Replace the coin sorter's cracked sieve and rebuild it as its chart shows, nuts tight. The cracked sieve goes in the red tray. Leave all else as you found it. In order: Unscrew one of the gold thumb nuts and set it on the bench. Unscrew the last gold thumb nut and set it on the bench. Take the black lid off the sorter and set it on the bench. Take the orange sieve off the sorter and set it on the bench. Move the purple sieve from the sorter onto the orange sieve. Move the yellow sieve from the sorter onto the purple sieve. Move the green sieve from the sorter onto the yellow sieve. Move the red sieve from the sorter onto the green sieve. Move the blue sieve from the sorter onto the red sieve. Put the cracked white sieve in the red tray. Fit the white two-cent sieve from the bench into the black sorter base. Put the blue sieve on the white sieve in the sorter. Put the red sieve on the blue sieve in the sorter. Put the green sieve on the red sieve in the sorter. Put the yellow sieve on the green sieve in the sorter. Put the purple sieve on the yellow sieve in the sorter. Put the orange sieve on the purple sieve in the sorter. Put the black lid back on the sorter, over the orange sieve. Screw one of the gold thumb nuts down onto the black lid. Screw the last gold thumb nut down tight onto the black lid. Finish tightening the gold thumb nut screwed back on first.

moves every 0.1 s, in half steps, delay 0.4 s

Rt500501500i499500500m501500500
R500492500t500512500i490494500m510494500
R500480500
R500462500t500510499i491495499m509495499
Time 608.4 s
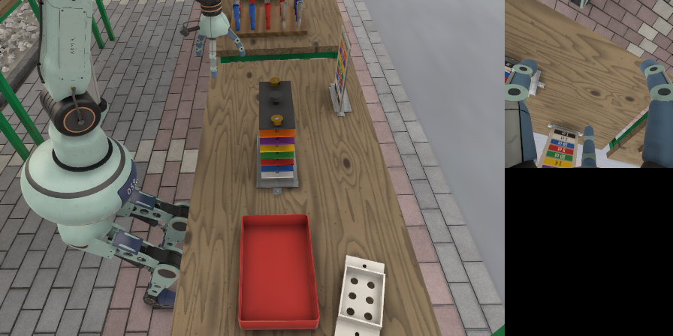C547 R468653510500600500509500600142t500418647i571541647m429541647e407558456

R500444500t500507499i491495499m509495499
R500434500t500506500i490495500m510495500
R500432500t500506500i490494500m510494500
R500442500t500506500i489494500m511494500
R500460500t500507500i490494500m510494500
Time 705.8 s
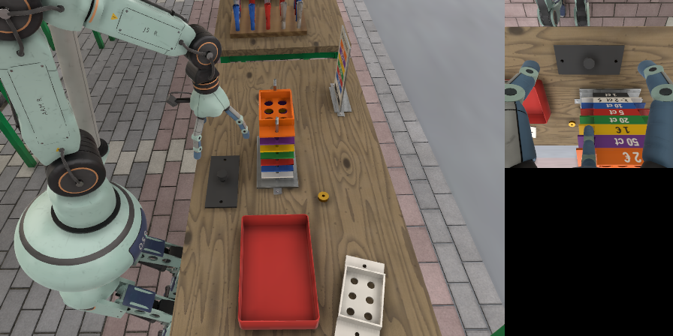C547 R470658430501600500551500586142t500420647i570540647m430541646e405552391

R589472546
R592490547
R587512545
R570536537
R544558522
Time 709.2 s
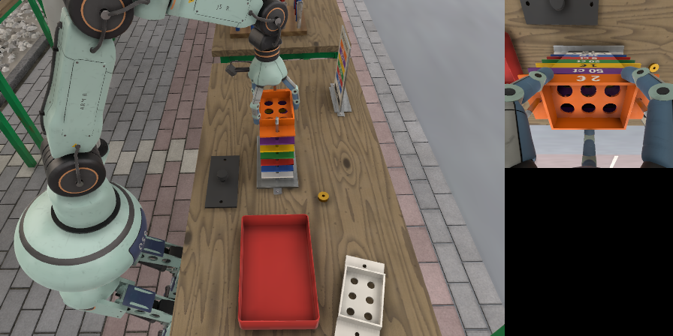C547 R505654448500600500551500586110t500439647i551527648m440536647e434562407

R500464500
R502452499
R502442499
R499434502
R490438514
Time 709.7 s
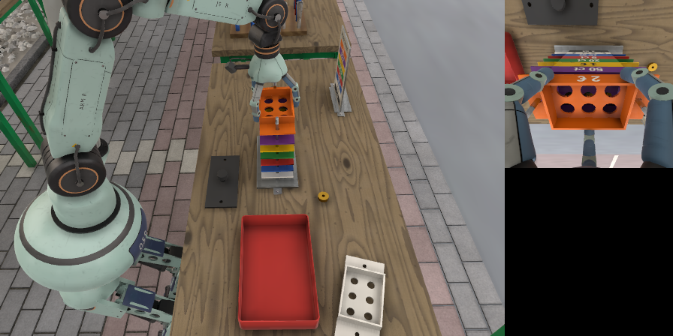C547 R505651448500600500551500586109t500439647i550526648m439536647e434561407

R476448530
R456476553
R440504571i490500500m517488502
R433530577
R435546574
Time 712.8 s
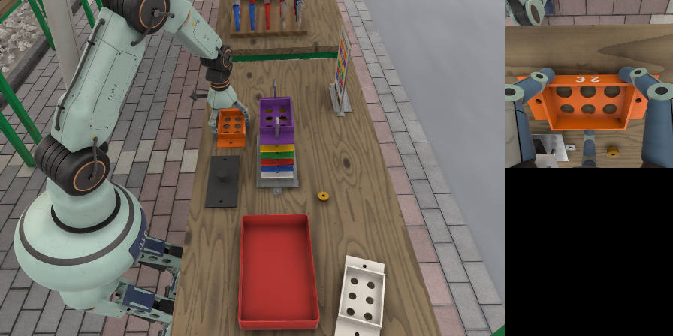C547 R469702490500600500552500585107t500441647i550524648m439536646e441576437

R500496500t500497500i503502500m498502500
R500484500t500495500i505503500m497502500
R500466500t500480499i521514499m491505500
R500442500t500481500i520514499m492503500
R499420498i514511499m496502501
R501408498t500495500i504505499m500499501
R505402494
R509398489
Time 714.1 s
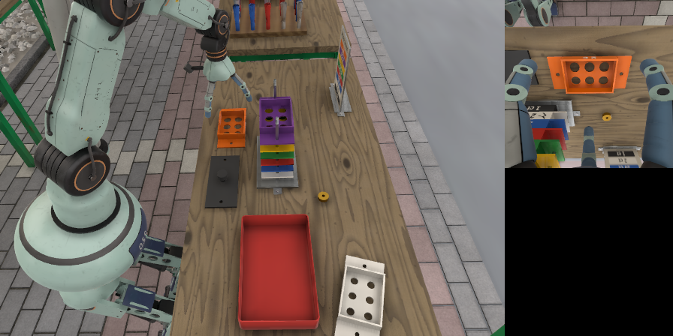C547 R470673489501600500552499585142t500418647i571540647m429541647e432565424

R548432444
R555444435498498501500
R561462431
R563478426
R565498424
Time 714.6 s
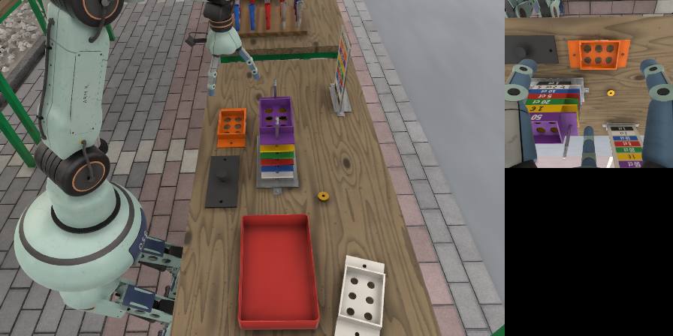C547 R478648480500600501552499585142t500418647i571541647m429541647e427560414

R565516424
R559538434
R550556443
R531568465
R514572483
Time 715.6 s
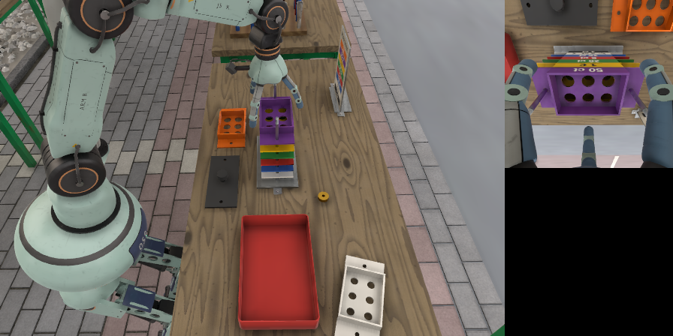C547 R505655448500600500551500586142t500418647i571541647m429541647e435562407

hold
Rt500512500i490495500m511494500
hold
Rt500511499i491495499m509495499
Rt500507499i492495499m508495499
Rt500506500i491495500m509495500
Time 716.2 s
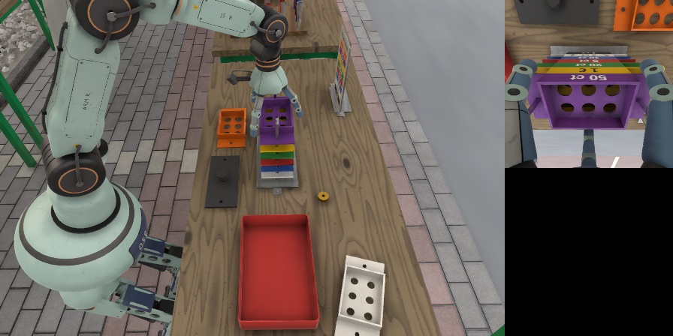C547 R506660448500600500551500586142t500418647i571541647m429541647e436563408

Rt500497501i490494500m499501500
Ri497500501m504498501
Rt500502501i493498501m511494502
Rt500509501i488494501m517490502
Rt500511502i485493501m519489502
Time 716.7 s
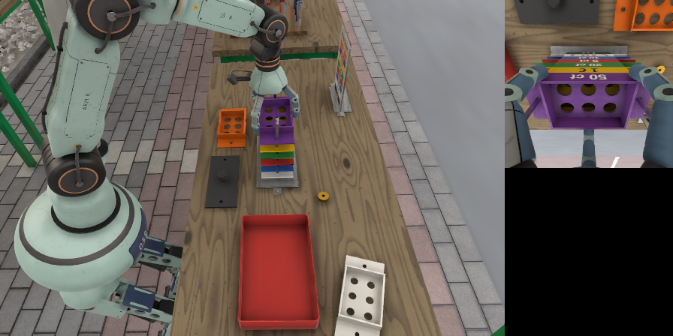C547 R506660448500600500551500586119t500433646i558532646m440534646e436563408

Rt500509501
hold
hold
hold
hold
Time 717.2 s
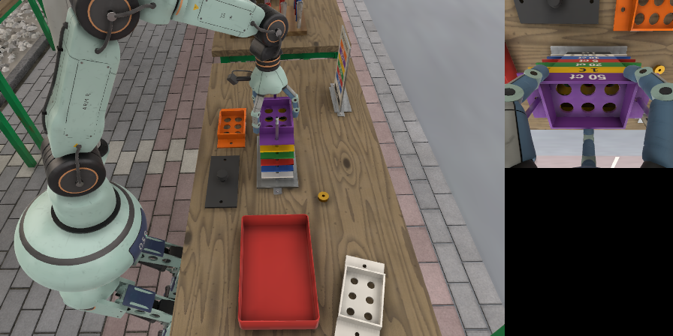C547 R506660448500600500551500586114t500433648i554527647m441534647e436563408

R500488500
R500470500
R500446500
R500426500
R500416500i488500500
R496416501
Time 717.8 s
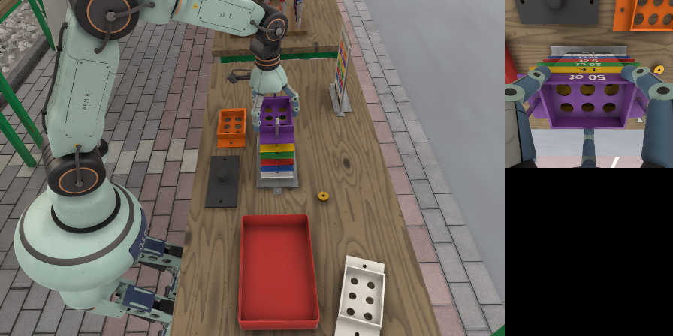C547 R506658448500600500551500586112t500435648i552525648m441534647e436563408

R489430512
R480452525
R463480545
R448506562
R441528568
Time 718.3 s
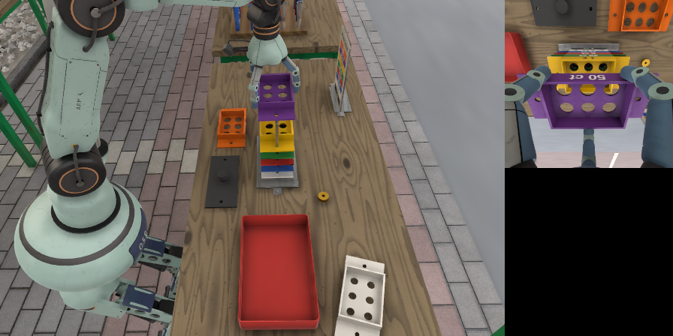C547 R505638448500600500551500586111t500435648i552525648m440534647e431560406

R441544568
R443554567i488501500m518489501
R445560565
R448568562
R452572556i489498500m519490501
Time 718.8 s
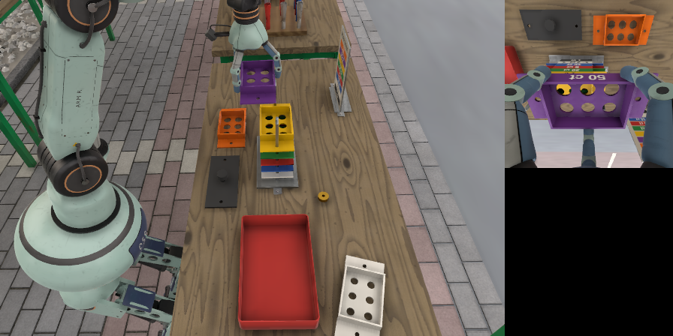C547 R493638463500600499551500586111t500435648i552525648m440534647e427559407

R457576551
R460582548
R465588542
R469590535
R478590525
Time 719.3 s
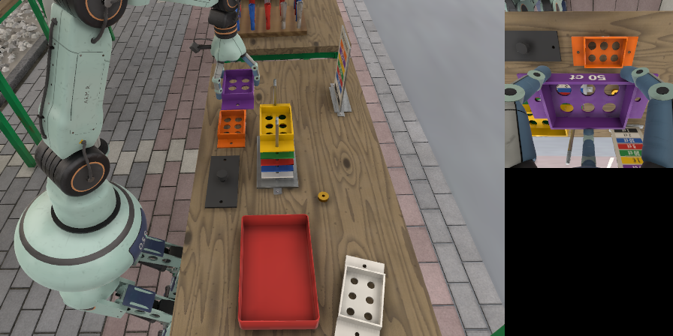C547 R478656479500600499551501586111t500435648i552525648m440534646e429561415

R486582517
R492566509
R496542501
R500518500
R502506499
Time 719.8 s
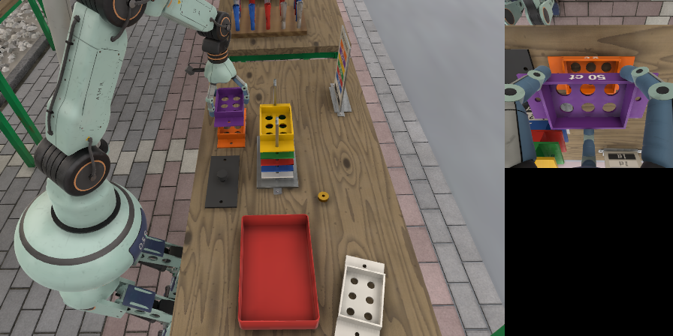C547 R470680489500600499551501586111t500435648i552525648m441534646e433567427

Ri488500500m517489502
hold
R500500500
R500514500
R501528502
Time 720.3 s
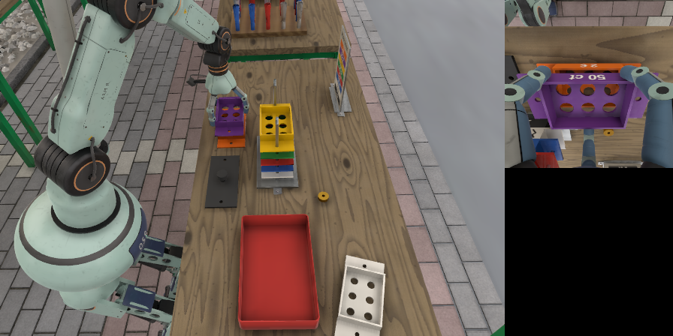C547 R470688490500600500551500586111t500435648i552525648m441534646e436570431

R501532502i489498500m519490501
R501526502
R500516500
hold
hold
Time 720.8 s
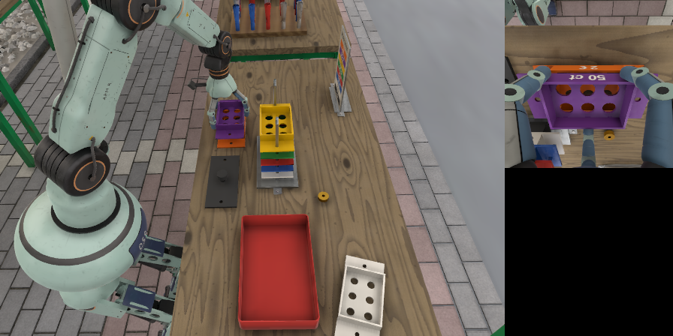C547 R470692490500600500551500586111t500435648i551525648m440534646e437572432

Rt500504501i492499501m513492502
R500498500t500501500i497500500m504497501
Rt500499500i501501500m499501500
R500494500t500497500i503502500m497502500
R500480500t500495500i504503500m496502500
R500462500t500484499i519514499m489506500
R500436500i517514499m492505500
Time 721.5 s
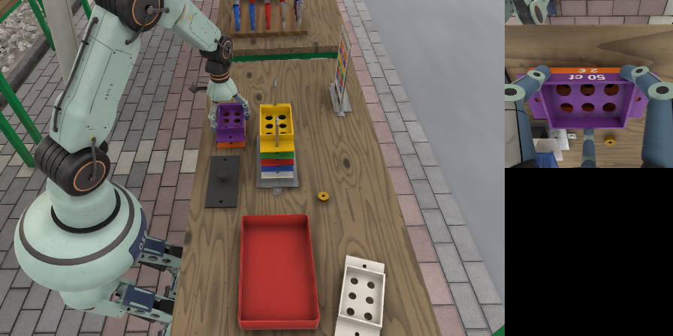C547 R470695490500600500551500586112t500435648i552524648m439534646e439573434

R500414500i512511499
R503400497500502500500i503505499
R506394492
R512392486
R518396478
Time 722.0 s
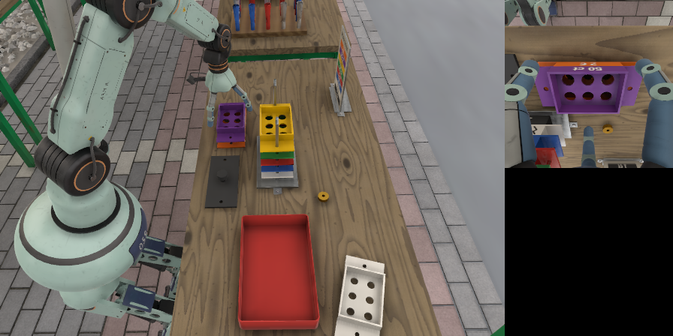C547 R470684490500600500551500586142t500419647i570538647m429541646e436570430

R527404467
R539410455
R550426443
R557444433
R565468424
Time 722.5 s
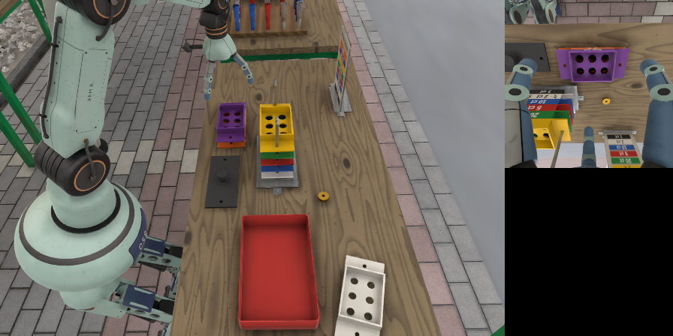C547 R473655486500600500552500585142t500418647i571541647m429541646e429562419

R569492418
R569516418
R567534423
R560554429
R551570441
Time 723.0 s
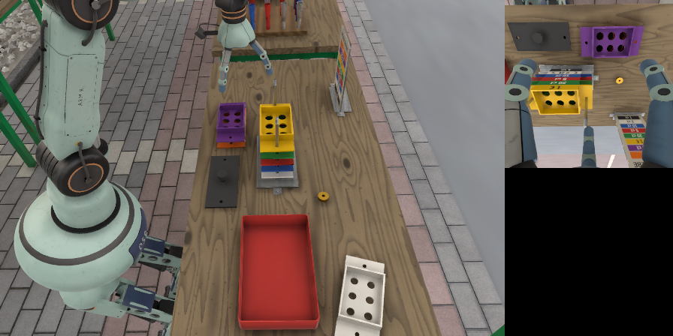C547 R488640468500600501552500585142t500418647i571541647m429541646e427559410

R534582460
R519584480
R506566494499498498500
R501546498
R498524501
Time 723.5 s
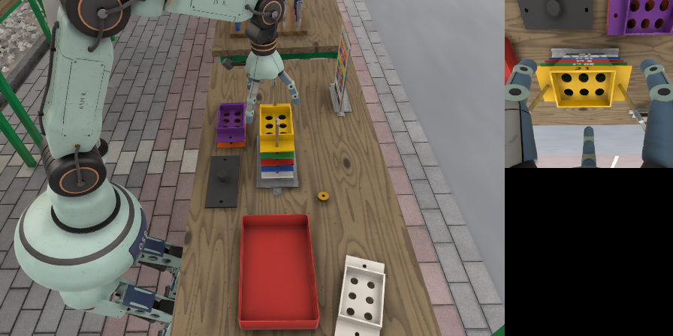C547 R504653450500600500552500585142t500418647i571541647m429541646e433561407

hold
hold
hold
R500500500t500512500i490495500m511494501
hold
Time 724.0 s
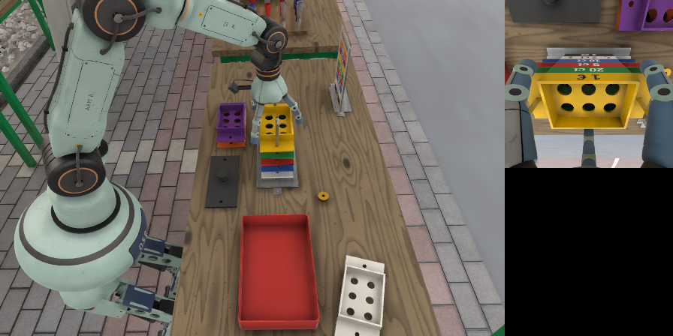C547 R506667448500600500551500586142t500418647i571541647m429541646e438564409

Rt500510500i491495500m510494500
Rt500507499i492495499m508495499
Rt500506499i491495499m509495499
Rt500506500i502501500m498501500
Rt500508500
Rt500500501i495498501m505497502
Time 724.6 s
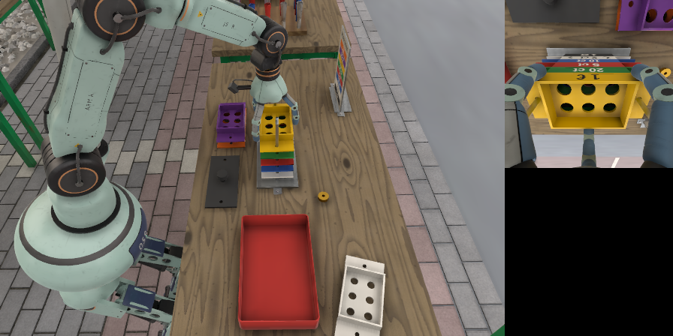C547 R506666448500600500551500586123t500430647i560535647m440535647e438564409

Rt500501501i487493500m513492501
Rt500505501i481490500m519489501
Rt500510501m519490501
Rt500511501i486496501
Ri488499501m519489501
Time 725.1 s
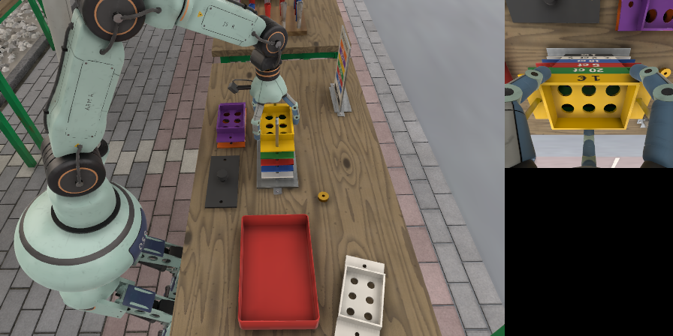C547 R506666448500600500551500586118t500435647i558533647m439535647e438564409

hold
Ri488499500m518487501
R500494500
R500484500
R500466500i488500500m518487501
R500448500
R500430500
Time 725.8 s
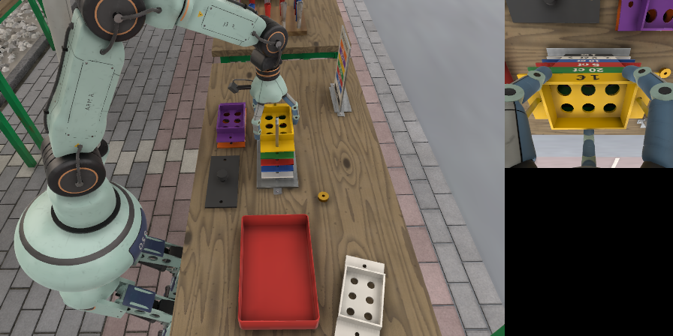C547 R506666448500600500551500586112t500437647i553527647m440534646e438564409

R499418498
R499414498t500507501i487495501m520490502
R500416500
R495426506
R486440517i487499500
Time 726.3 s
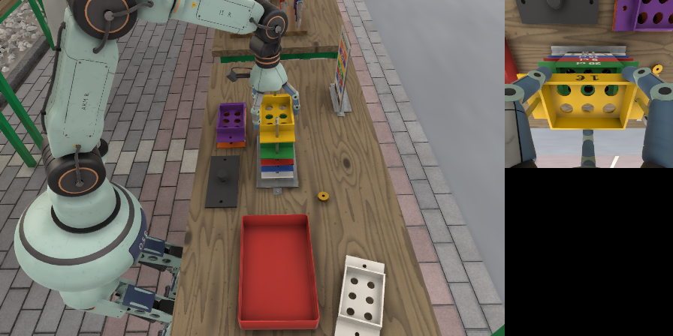C547 R506656448500600500551500586111t500437647i552527647m439533646e435562407

R473464533
R456486553
R445510565i487501499m519488501
R440528571
R441540568
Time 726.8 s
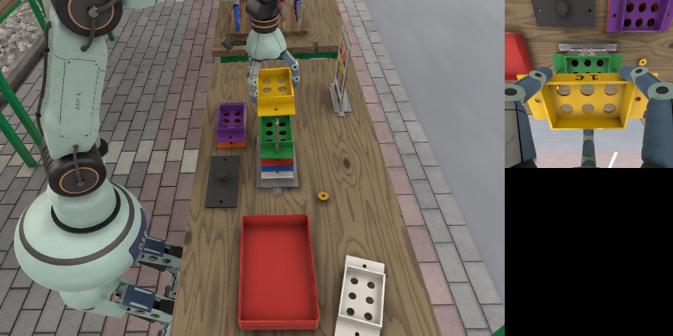C547 R504635450500600500551500586109t500437648i551524648m440534646e430560405

R445548565
R446554562
R449562559
R454568556
R457572551
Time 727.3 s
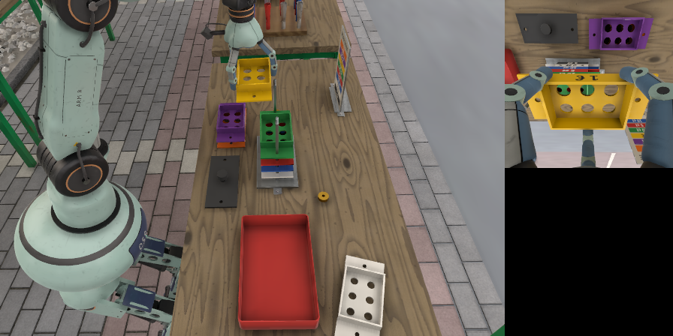C547 R490638466501600500551500586110t500437648i550525647m439533646e427559408

R460578546i488502500m520488502
R466584540
R474586531
R483580520i489497500m521490501
R489566512
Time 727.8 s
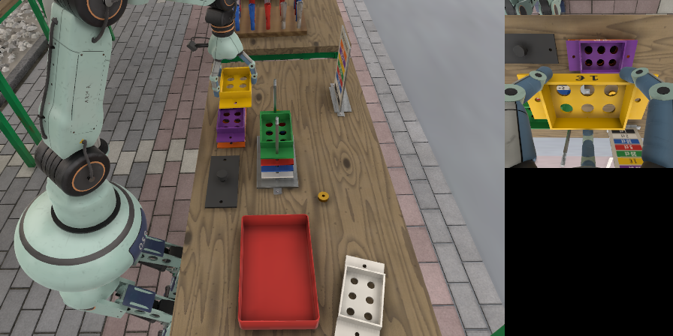C547 R476656482500600499551500586110t500437648i550525647m439533646e429561417

R495548506
R499530502
Ri487499500m519489502
hold
hold
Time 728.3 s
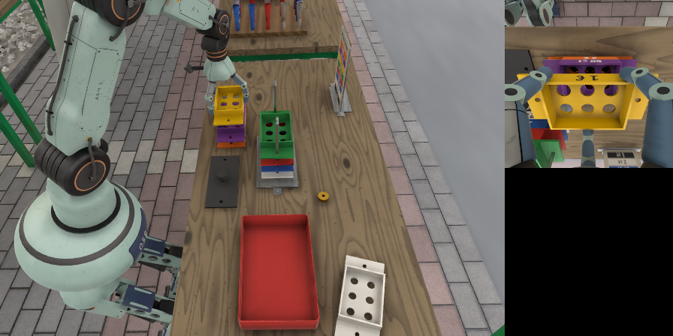C547 R470678489500600500551500586109t500437648i551524647m439534646e433567427

hold
R501516502
R499532502500502500500
R501532502i487500500
R501524502
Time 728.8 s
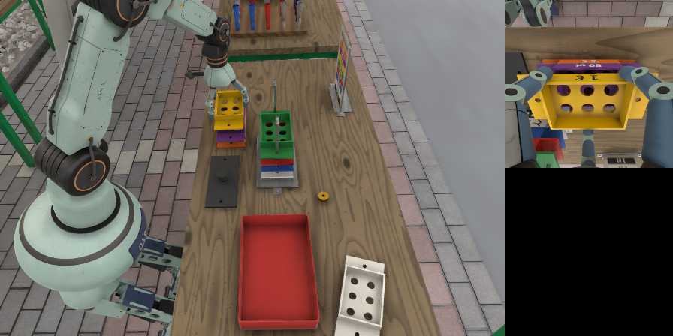C547 R470681490500600500551500586109t500437648i551524647m439534646e434568428

R500516500
hold
hold
R500500500t500504500i491499500m515491502
Rt500501500i497500500m505497501
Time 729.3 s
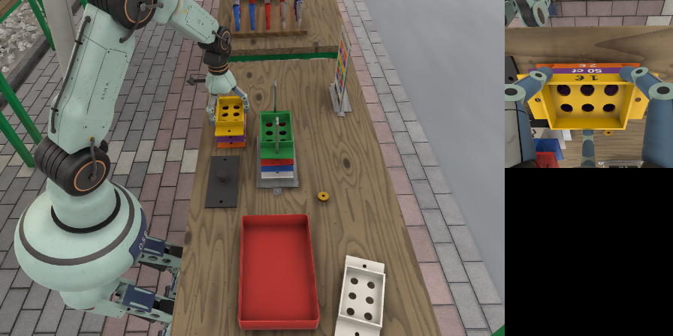C547 R470688490500600500552500585109t500438648i551524647m439534646e436570431

R500498500t500499500i501501500m499501500
R500494500t500497500i503502500m497502500
R500480500t500495500i505503500m496502500
R500462500t500483499i520515499m490507500
R500438500t500483499i519515499m492506500
R501416498t500488499i513512499m496504501
R508400491m501500501
R514396483
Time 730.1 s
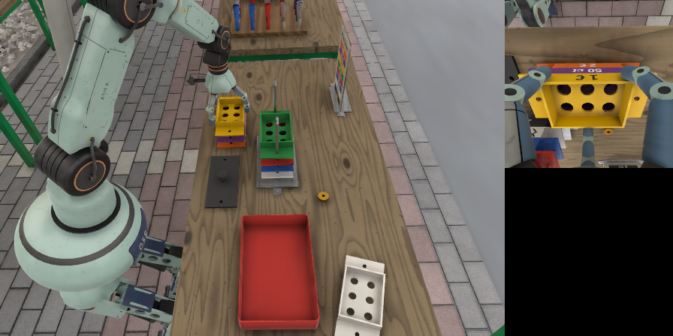C547 R470687490500600500552500585116t500435648i554526647m435536646e436570431

R523402472
R532404461
R541416450
R551426441
R559444432
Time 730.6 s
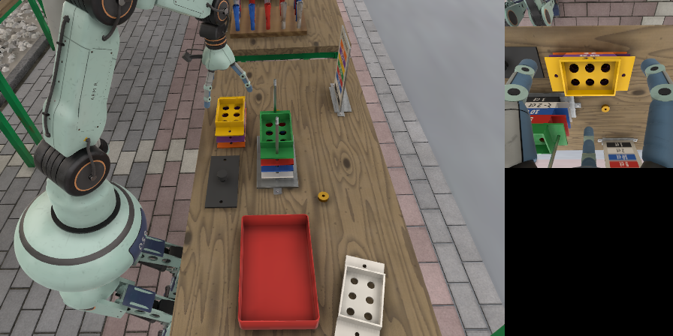C547 R471664488500600500552499585142t500418647i572541646m429541647e430563421

R563462426
R566486421
R569506418
R565530424
R559554432
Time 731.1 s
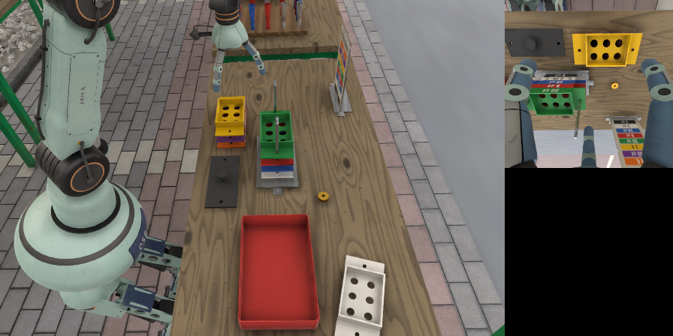C547 R483642474500600501552499585142t500418647i572541647m429541647e427559411

R544578447498498499500
R533592463
R517596480
R506594492
R502570499
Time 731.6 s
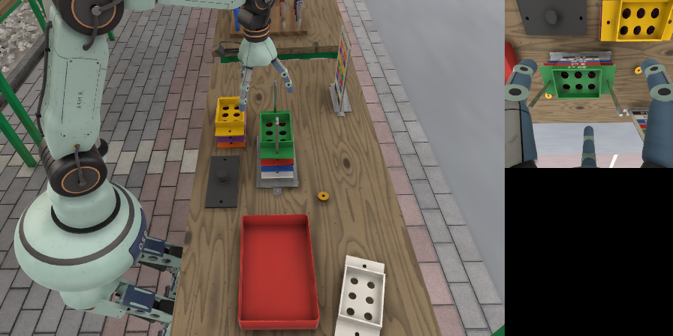C547 R501646453500600501552500585142t500418647i572541647m429541647e431560407

R500548500
R498522501
R498506501
hold
hold
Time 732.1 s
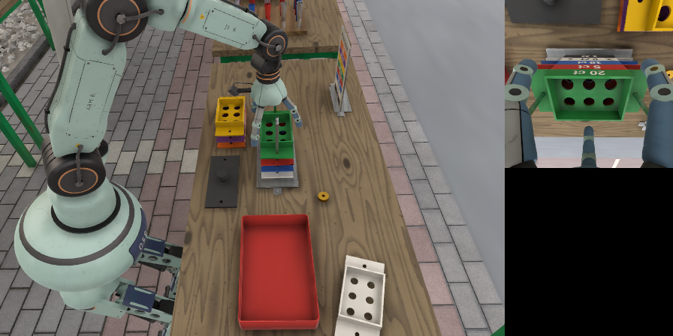C547 R506670448500600500551500586142t500418647i572541647m429541647e440565410

Rt500512500i489494500m510494500
hold
Rt500510499i490495499m509495499
Rt500507499i491495499m509495499
Rt500506500i490494500m499501500
Rt500506500i499500500
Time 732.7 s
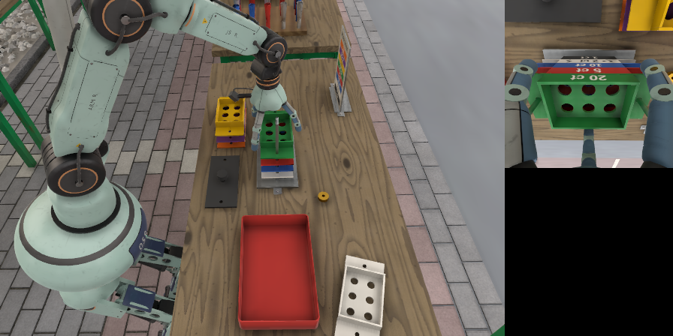C547 R505673448500600500551500586142t500421647i569539647m431539647e440566410

R500500500t500507500i502502500
Rt500507500
Rt500508500
Rt500500501i497498501m503498501
Rt500501501i490494501m509495502
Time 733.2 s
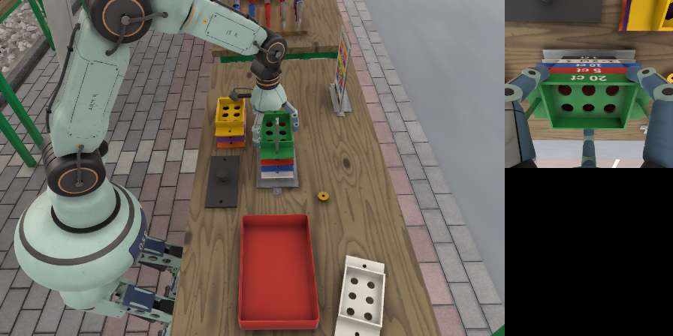C547 R505673448500600500551500586118t500435647i555531646m437536646e441566410

Rt500506501i484491501m515491502
Rt500510500i485492500m516491502
Rt500511500m516490502
Rt500511500i490498500m517489502
Ri491500500
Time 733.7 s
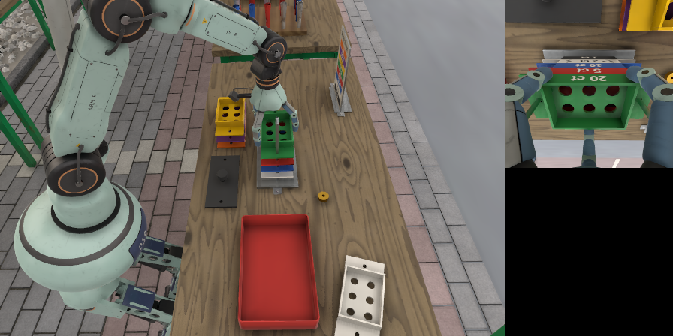C547 R505673448500600500551500586114t500438647i554530647m439536647e440566410

Rm516488502
R500492500i490500500
R500478500
R500456500i490501500m515487502
R501430502
R501410502
R502404499t500508500i489496500m518490502
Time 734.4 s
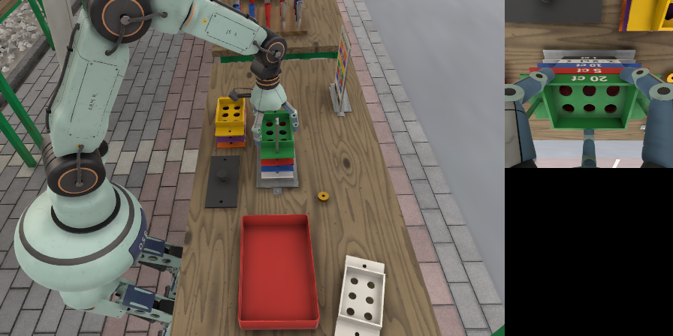C547 R505672448500600500551500586109t500440647i550526647m439535647e440566410

R502400499
R502400499
R495414506
R486436517
R469464537
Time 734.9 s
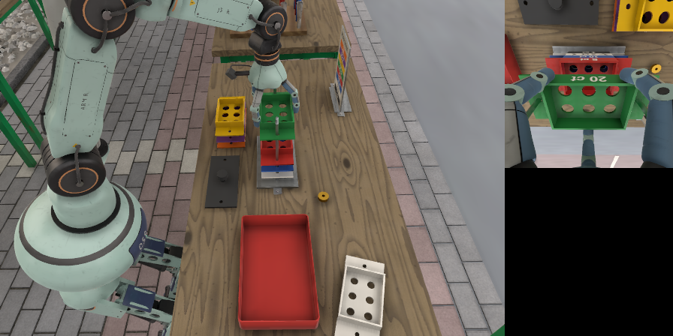C547 R505653448500600500551500586108t500440647i549526647m438535647e434562407

R452490556
R441514568i489500500m517489502
R439532573
R440544571
R441552568
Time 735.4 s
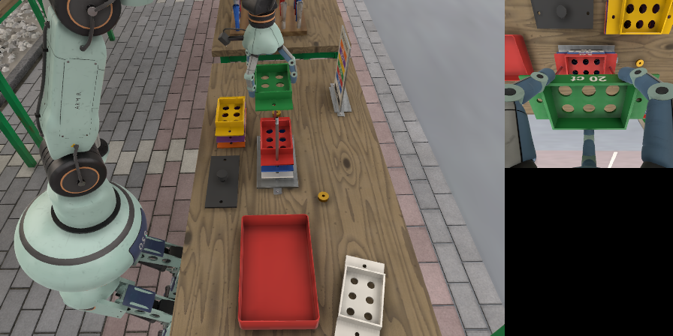C547 R502634452500600500551500586107t500441647i549524647m439536647e429559406

R443558566502500501500
R446566564
R451570559
R456576553
R461580545
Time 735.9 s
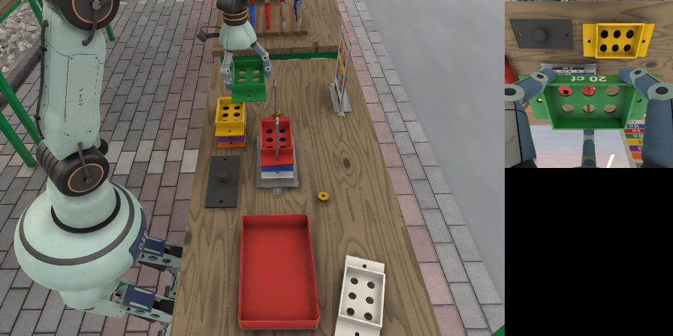C547 R486643471501600499551501586107t500441647i549524647m438535647e427559410

R471580534
R480572523i489501500m517488502
R491552511
R497530503
R498512501
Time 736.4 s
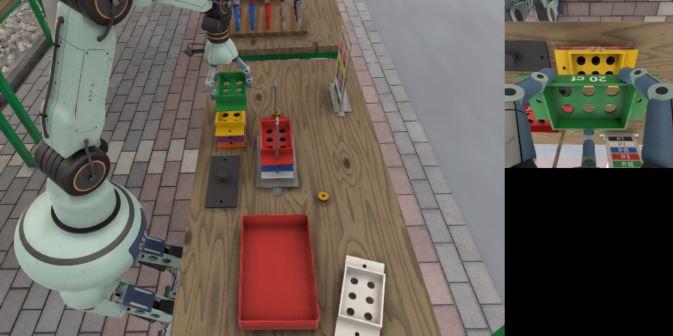C547 R473663486500600499551500586107t500441647i549524647m438535647e430563420

Ri490498500m518490502
hold
hold
R499514498
R498530499
